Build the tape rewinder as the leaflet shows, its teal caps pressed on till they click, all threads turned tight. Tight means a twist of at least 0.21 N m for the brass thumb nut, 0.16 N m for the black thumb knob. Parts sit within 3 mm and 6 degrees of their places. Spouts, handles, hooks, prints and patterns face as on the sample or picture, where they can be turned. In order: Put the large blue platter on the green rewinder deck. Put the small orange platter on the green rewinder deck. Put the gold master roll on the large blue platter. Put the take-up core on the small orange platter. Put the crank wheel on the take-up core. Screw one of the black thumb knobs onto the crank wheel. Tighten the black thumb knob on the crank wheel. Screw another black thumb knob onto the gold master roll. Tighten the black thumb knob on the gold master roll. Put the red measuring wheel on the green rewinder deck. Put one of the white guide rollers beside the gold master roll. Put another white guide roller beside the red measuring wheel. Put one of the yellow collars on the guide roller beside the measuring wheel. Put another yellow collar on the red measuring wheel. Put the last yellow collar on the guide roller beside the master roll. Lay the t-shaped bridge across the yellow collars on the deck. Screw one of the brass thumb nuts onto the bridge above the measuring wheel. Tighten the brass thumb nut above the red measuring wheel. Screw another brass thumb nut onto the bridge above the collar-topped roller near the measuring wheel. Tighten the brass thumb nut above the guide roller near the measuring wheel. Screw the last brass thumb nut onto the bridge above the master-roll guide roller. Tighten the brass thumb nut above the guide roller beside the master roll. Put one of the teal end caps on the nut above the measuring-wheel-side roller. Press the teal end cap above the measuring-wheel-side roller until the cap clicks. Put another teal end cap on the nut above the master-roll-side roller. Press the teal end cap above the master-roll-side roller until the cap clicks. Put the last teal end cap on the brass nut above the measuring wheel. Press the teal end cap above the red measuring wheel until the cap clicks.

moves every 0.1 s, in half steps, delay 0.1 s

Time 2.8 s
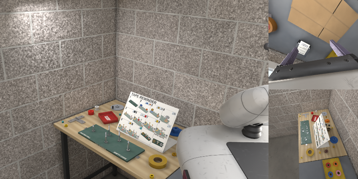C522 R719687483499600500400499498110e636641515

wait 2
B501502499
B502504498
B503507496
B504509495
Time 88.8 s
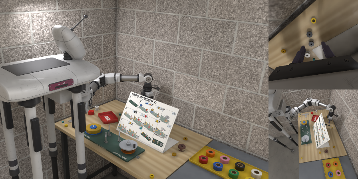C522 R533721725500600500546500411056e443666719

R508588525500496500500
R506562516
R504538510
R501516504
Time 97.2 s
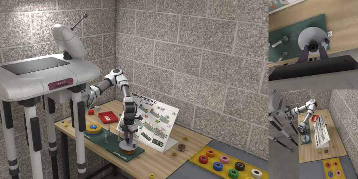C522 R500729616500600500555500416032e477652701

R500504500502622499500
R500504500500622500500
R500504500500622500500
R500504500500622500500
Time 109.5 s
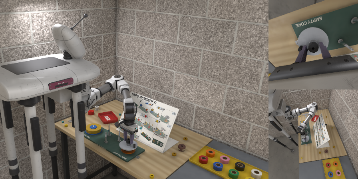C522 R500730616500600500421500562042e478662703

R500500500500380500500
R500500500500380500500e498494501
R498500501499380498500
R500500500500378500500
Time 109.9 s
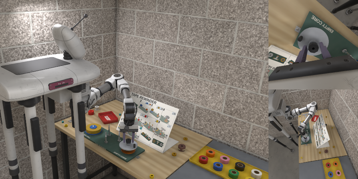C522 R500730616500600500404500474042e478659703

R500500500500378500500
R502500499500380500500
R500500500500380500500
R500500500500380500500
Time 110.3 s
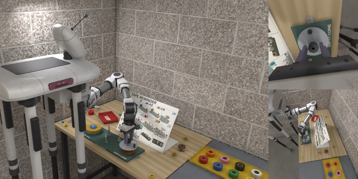C522 R500730616500600500446500416042e478657702

R500500500499378498500e497490500
R500500500499380498500
R500500500500380500500
R500500500500380500500
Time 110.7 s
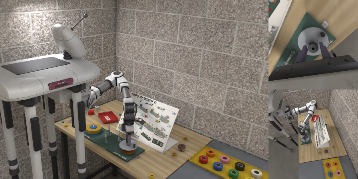C522 R500730616500600500526500403042e477654702

R500500500500382500500
R500500500498404501500
R500500500498430501500
R500500500500462500500
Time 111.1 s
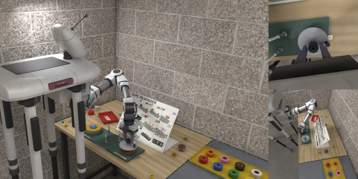C522 R500730616500600500589500454042e477650701

hold
hold
R500500500500502500460
R500500500500502500460
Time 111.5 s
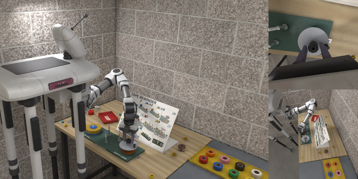C522 R500730616500600500593500464042e477650701

R500500500500500500460
hold
R500500500500500500467
hold
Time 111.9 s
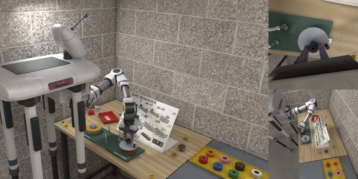C522 R500730616500600500593500464032e477650701

R500500500500506500500
R500500500500536500500
R500500500500570500500
R500500500500598500500
R500500500500612500500e501520504
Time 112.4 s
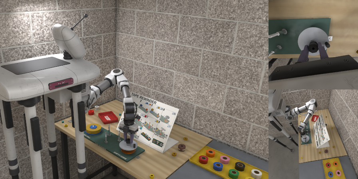C522 R500730616500600500582500443032e477651701

R500500500500620500500
R500500500500622500500
R500500500500622500500
R500500500500620500500
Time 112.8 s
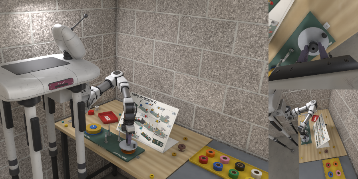C522 R500730616500600500506500400032e477655702

R500500500500620500500
R500500500502620499500e503520503
R500500500502622499500
R500500500500622500500
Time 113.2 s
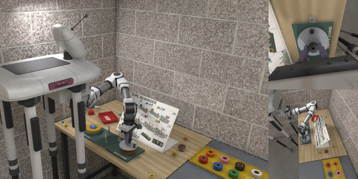C522 R500730616500600500431500428032e478659703

R500500500502620499500
R500500500502620499500
R500500500500620500500
R500500500500622500500
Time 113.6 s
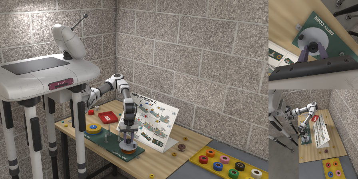C522 R500730616500600500400500492032e478660703

R500500500500622500500
R500500500500622500500
R500500500500620500500
R500500500500620500500
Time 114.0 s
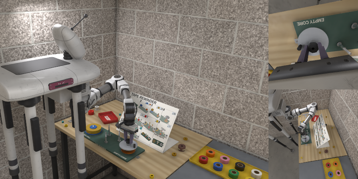C522 R500730616500600500435500576032e478662703

R500500500500620500500e501518502
R500500500500622500500
R500500500500622500500
R500500500500622500500
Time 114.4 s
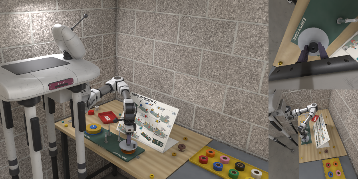C522 R500730616500600500512500599032e478665703

R500500500500620500500
R500500500500616500500
R500500500500596500500
R500500500500570500500
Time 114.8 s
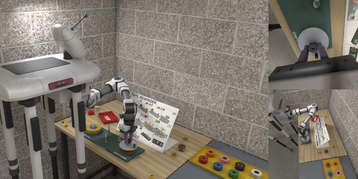C522 R500730616500600500574500567032e478666703

R500500500500538500500
hold
hold
hold
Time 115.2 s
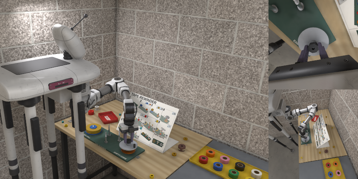C522 R500730616500600500592500540032e478666704

R500500500500500500510
hold
hold
hold
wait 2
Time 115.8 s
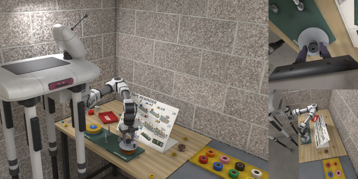C522 R500730616500600500592500540042e478666704

R500500500500478500500
R500500500500440500500
R500500500500406500500
R500500500500388500500e500498500
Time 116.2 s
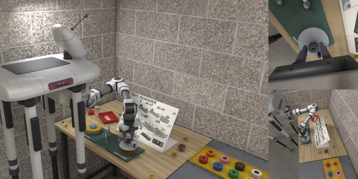C522 R500730616500600500579500562042e478666703

R500500500500382500500
R500500500499380498500
R500500500500380500500
R500500500500378500500
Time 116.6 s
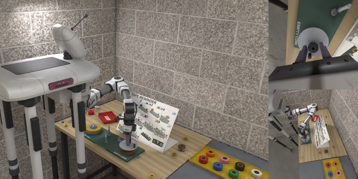C522 R500730616500600500510500600042e478665703

R500500500500378500500
R500500500499380498500e499496498
R500500500497380500500
R500500500498380501500
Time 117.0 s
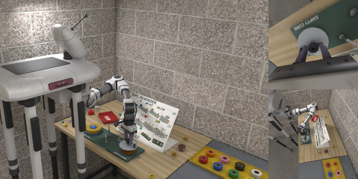C522 R500730616500600500433500574042e478663703

R500500500500378500500
R500500500500380500500
R500500500500388500500
R500500500500400500500
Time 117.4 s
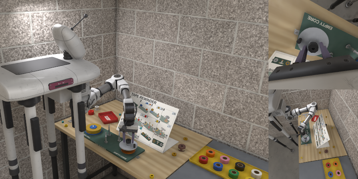C522 R500730616500600500400500492042e478660703

R500500500500428500500
R500500500500464500500
hold
hold
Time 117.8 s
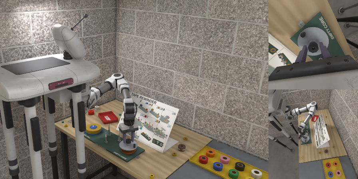C522 R500730617500600501408500460042e478659703

R500500500500500500460
R500500500500500500460
R500500500500500500460
hold
R500500500499500498467
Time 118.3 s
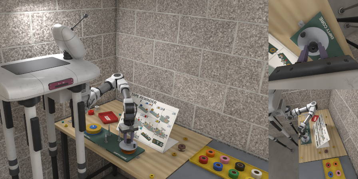C522 R500730616500600501408500460033e478659703

hold
R500500500500524500500
R500500500500564500500e500512503
R500500500500598500500
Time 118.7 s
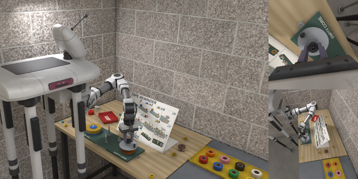C522 R500730616500600500405500470032e478659703

R500500500500614500500
R500500500500618500500
R500500500500620500500
R500500500500620500500
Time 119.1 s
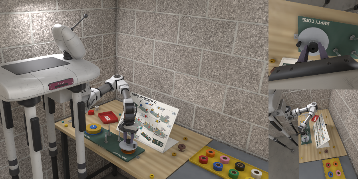C522 R500730616500600500416500554032e478662703

R500500500500622500500
R500500500502622499500e503516500
R500500500502622499500
R500500500500610500500
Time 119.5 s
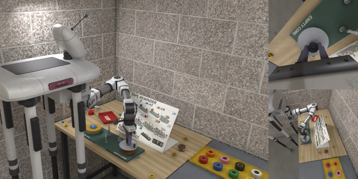C522 R500730616500600500473500596032e478664703

R500500500500590500500
R500500500500566500500
R500500500500548500500
R500500500502530499500
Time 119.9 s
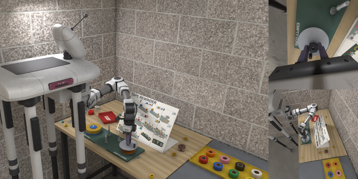C522 R500730616500600500529500596033e478665704

hold
hold
R498500501500504500500
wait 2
R498500501500504500514
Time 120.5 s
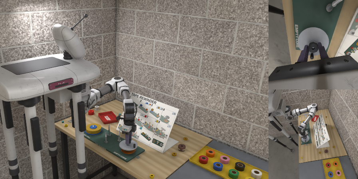C522 R500730616500600500537500593033e478665704

hold
hold
R500500500
hold
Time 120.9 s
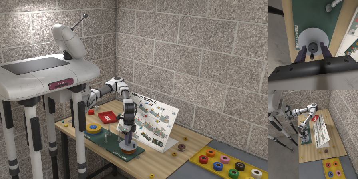C522 R500730617500600500538500592047e478665704

hold
hold
R500484500500492500500
R501462504500484500500
R502432511500472500500
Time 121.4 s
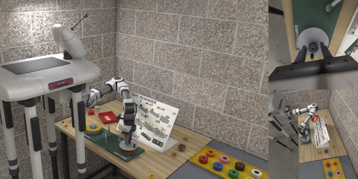C522 R500729616500600500537500593047e478665704

R503410519500460500509
R504396526498450501500
R508392533498446501500
R509392537500444500500
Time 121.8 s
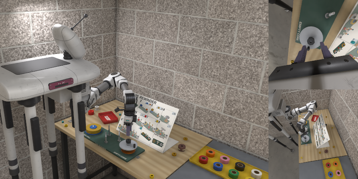C522 R500711621500600500508500600052e470653706

R509392540500440500500
R508394543500436500500
R509398550500434500500
R513414563502430499500
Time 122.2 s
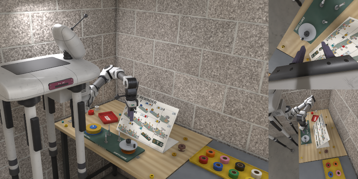C522 R502692628501600500472500596056e462644708

R516434582502426499500
R520462599502424499500
R522482611502426499500
R523496612503428497500
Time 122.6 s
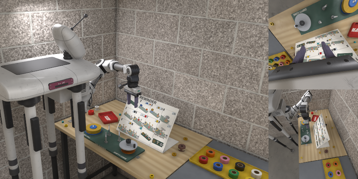C522 R505678643502600501429500571056e447636710

R522500614506428498500
R523500615506428498500
R523500615504428499500
R522500614504428499500e477510507
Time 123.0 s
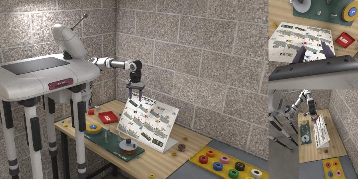C522 R509677665501600505404500528056e435634712

R520500615506426500500e488510505
R520500615506426500500e493502501
R521500612506426500500
R519500611504428502500
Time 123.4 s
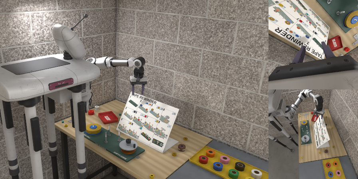C522 R514677691498600508404500471056e431634712

R521502612504428502500
R522504611504428502500
R521510606504426502500
R516528589501424502500
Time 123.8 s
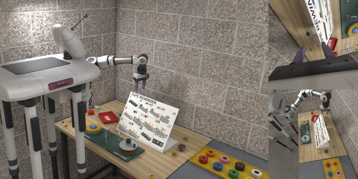C522 R518678713492599507431500428056e434633711

R514552568501424502500
R510582539501428502500
R507602518500430500500
R501614504502434499500
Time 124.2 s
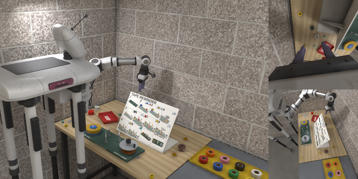C522 R520690725488599503476500403056e438639713

R500614500502436499500
R500614497500440500500
R502614499500440500500
R502616499500444500500
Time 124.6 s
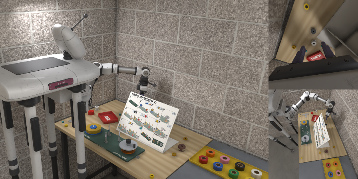C522 R520713726488599497520500402056e439648717

R502612499500446500500
R502602499499454498500
R500588500502462499500
R500562500502474499500
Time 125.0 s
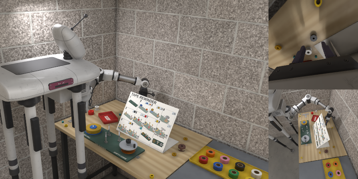C522 R521734725490599493552500415056e439657719

R502536499500484500500
R501516502500492500500
R500508500
hold
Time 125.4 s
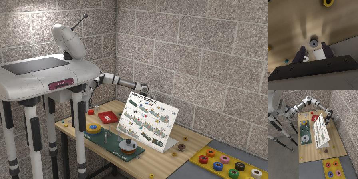C522 R521741725490599493561500421056e440660719

hold
R500500500
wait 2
R499506496
R499514493
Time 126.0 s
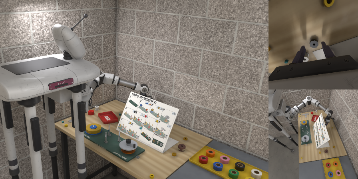C522 R521742725490599493561500421056e440660719

R500522494
R500526497
R500522500
R498516501500500500460
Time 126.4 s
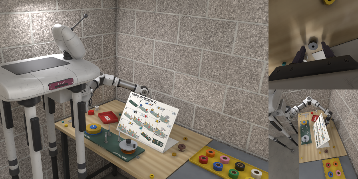C522 R520746724490599493561500421056e440662719

R500510500500500500460
R500506500500500500460
hold
hold
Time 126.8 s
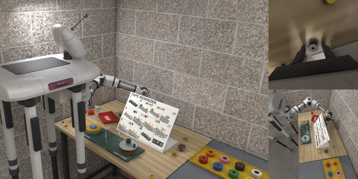C522 R521748724490599493561500421040e441663719

R500500500500500500460
hold
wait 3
R498484501500496500500
R496464501500486500500
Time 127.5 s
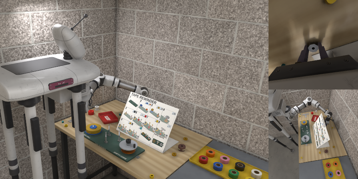C522 R520747724490599493562500421032e441663719

R485436505500458497500
R473416508499428498500
R456412517499408498500
R445422522498400501500
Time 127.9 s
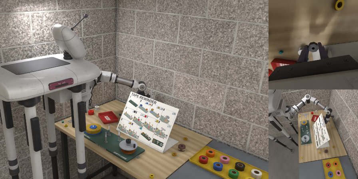C522 R517734725494599490584500446032e435656719

R433440524498396501500
R428452520498396501500e409464487
R420464511497396500500e394490488
R416474501499396498500e391498484
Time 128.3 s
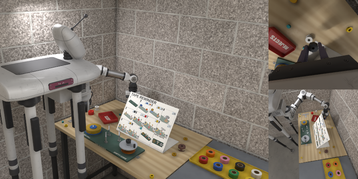C522 R501722730503599488597500523032e414645716

R411484490500396500500e387504476
R409492481498398501500e392494467
R412500475498408501500e400500465
R421504479498422501500e412506465
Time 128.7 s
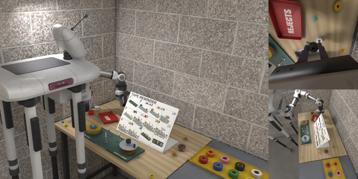C522 R484720727510599493560499580032e392645710

R442508485497446500500
R462508493497466500500
R482506497
hold
